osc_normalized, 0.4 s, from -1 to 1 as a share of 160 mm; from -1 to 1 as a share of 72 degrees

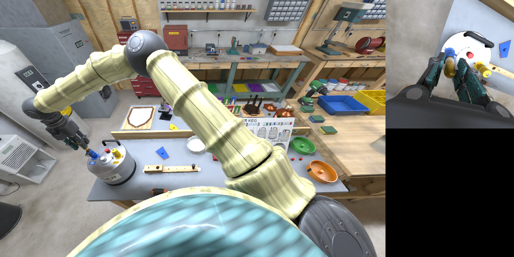R 675 380 323, 0 0 -100, -19 -98 0, 30. Base. Head -20 48. Camera 124 -27 861, 63 -23 -74, -34 -94 0

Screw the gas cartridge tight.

[-0.001, -0.005, -0.001, -0.002, -0.005, 0.628, 0.47, 0.000, 0.000, 0.000, 0.000, 0.000]
